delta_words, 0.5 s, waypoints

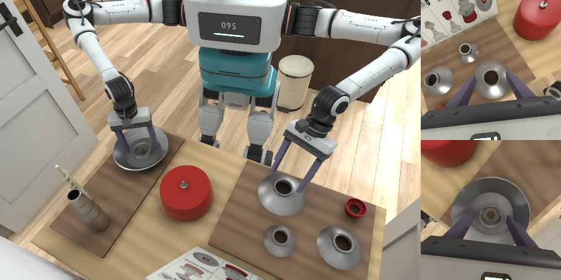R -295 765 586, 1 100 -7, -99 0 -13, 90. L 187 708 408, -34 88 -32, -69 0 72, 84. Base. Camera 1587, -5 78 62, 100 6 0

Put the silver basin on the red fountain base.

R down 11 close 37 L right 0 tipaway 0 B500500500
